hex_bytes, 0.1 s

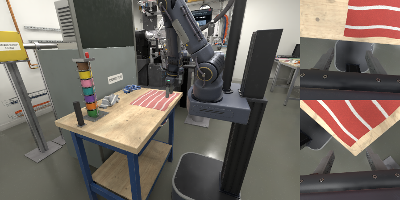R 232 305 1200, 0 100 0, -40 0 92, 70. L 117 305 862, -12 99 7, 44 0 90, 70. Base. Camera 1247, -1 37 93, 100 3 0

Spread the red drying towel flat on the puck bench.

8018028348017FF78E6598158088367ED7E58C6644800800800
